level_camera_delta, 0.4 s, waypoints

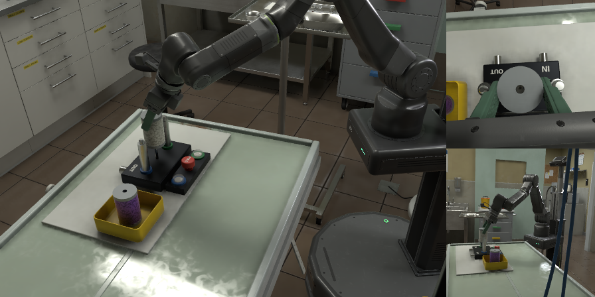R -207 617 1027, -44 88 17, 35 -1 94, 55. Camera 783, -2 57 82, 100 4 0

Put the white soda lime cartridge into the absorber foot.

R500548501500500500494
